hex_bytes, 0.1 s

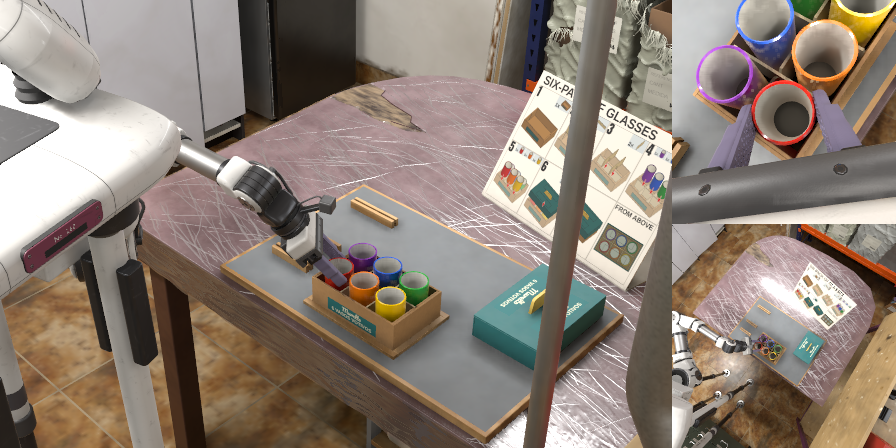R -5 1073 1414, 62 78 0, 1 0 -100, 53. Base. Camera 1175, -1 57 82, 100 1 0

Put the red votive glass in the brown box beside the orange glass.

8008008008008008006D9800800800
